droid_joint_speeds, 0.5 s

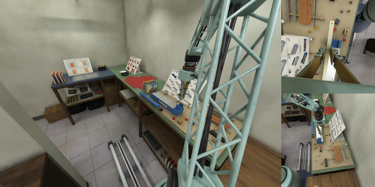R joints 51 23 109 -1 48 -50, 450 -521 186, -2 -1 -100, 0 100 -1, 17. Torso joints 46. Base. Camera 56 162 648, 72 -45 -53, -53 -85 0

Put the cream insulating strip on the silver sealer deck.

[-0.26, 0.17, -0.17, 0.00, 0.00, 0.26, 0.95, 0.000, 0.000, 0.000, 0.000]
